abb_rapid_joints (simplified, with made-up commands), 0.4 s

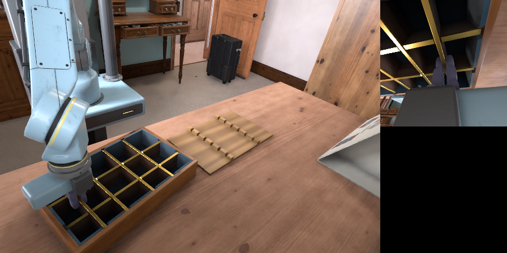R joints 18 41 -1 95 -12 51 -43, 576 -176 48, 0 0 -100, 18 -98 0, 5. Torso joints 435. Camera 938 -234 460, -60 57 -56, 64 77 9
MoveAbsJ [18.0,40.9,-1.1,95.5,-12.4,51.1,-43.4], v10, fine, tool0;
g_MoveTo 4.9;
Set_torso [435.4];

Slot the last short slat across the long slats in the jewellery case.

MoveAbsJ [18.1,41.3,-0.9,95.9,-12.2,49.9,-43.4], v20, fine, tool0;
g_MoveTo 0.0;
